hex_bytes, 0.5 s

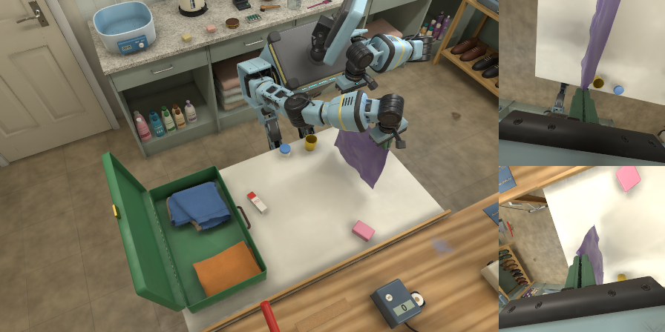R 451 943 755, 24 96 11, -87 27 -41, 3. L 352 941 979, -1 100 0, -90 -1 -43, 1. Base. Camera 1240, -2 81 58, 100 3 0

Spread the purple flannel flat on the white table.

8076B09EA936802802F307FE63D9849167F87E8FFF800800800
